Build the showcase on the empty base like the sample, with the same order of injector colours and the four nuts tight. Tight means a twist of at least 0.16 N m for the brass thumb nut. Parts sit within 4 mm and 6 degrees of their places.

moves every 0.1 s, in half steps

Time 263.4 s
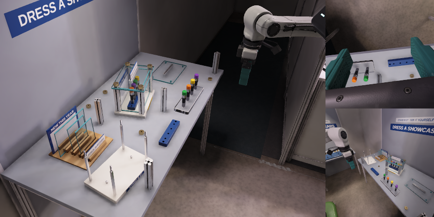C537 R577644489500600500464500407094e663593487

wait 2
R502500499
R504502498498498501500
R505502496498496501500
R506504495496496502500e508516494
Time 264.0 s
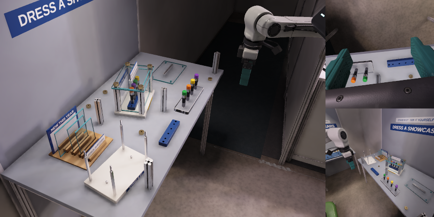C537 R577645489500600499466499406094e663593486

R508504494496494502500e507524492
R507504492496492502500e509526491
R503504492495492504500e511526490
R497502493496492506500e506530490
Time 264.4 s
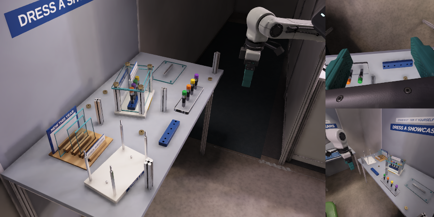C537 R579646487498600496471496404094e665598484

R489500492497490508500e500534491
R482500491498490510500e494536492
R477498489499490512500e491540491
R471494490500488513500e485542492
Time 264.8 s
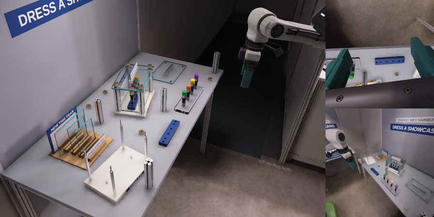C537 R575646485491599494478492403094e664606482

R464494490501488515500e482546491
R463492491500488518500e479550488
R460492490500488518500e478552486
R460490490501488520500e474554483
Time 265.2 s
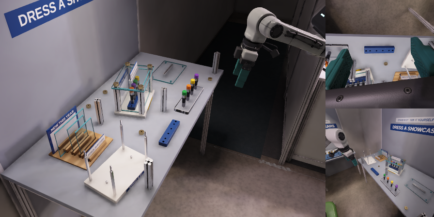C537 R567644484479598493488490401094e660616480

R460490490501490520500e471556481
R462490490501490520500e469558477
R462490490501490521500e467558474
R464490489501490521500e467560469
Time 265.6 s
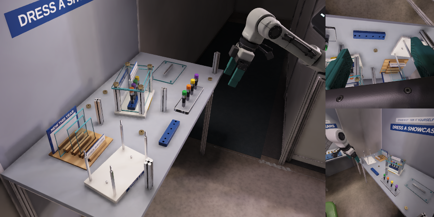C537 R559642482466593491498490401094e654629475

R466492490501492521500e465562464
R469494491501492520500e463562460
R472496491501494520500e463560456
R474500492501496520500e463560451
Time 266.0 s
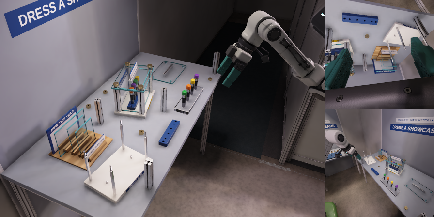C537 R552641480452587489505491401094e646642467

R479504492501496520500e462560445
R482508491498498519500e463560440
R487512491497500517500e462556434
R491518491499500516500e464554429
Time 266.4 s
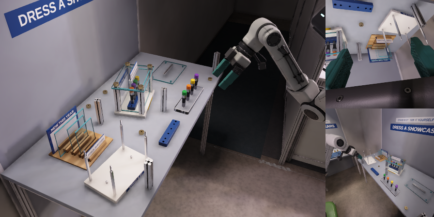C537 R548642478441580487508490401094e638654455

R497524495498504514500e464550424
R508534507491518509500e464546420
R531550541479548499500e466538421
R559562581465582488500e472528438
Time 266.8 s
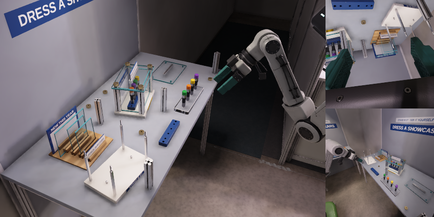C537 R550650481435575492492483402094e630664438

R575560597459600484500e479516461
R575546592462602485500e483508475
R564530578469602491500e482504482
R550514567479600497500e481506483
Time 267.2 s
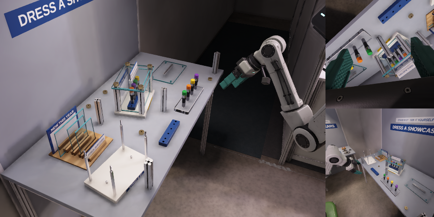C537 R566660499445582515429463440094e626666431

R540500556487596504500e480506481
R537486549494592510500e479504479
R536478543498590514500e480504476
R539474539502590519500e482506477
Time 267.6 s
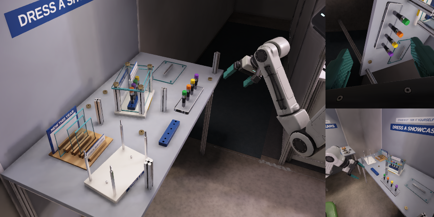C537 R574659510460581542411455501094e622668426

R544470532508588521500e484506476
R550466525511584523500e485506474
R553460519515582526500e488504475
R559452516521580525500e491504476
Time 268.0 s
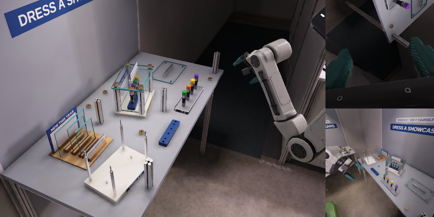C537 R585652515481572567436440548094e619669421

R566438517528574522500e490502483
R571424524532558511500e481498502
R567420530526536494500e469492524
R557424535516514477500e456484539
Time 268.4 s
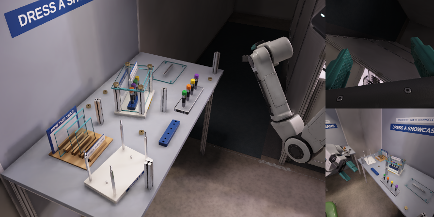C537 R599638520508556582464425555094e615668422

R547436533505502469500e447478543
R542448527498498468500e442474541
R538458519492498470500e439472536
R533470513488496475500e438470528
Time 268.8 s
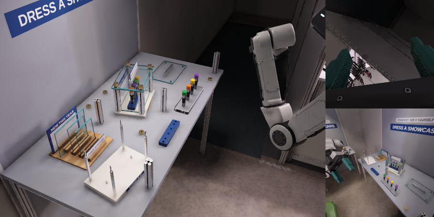C537 R608626526520553582448435555094e603663430

R527482505484496476500e436468520
R521494499481494478500e435468513
R515506495478492482500e437470508
R510516489477490484500e436468502
